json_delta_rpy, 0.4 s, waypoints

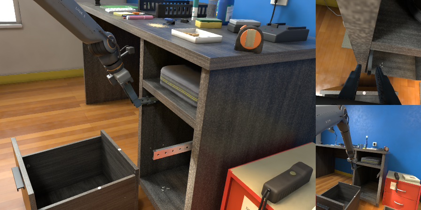R 918 244 476, 47 1 -88, 1 -100 -1, 34. Camera 521 -673 927, 44 80 -42, 89 -46 5

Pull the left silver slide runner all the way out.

{"arm": {"position": {"x": 2.0, "y": -0.2, "z": -3.3}, "grip": 0.00}}
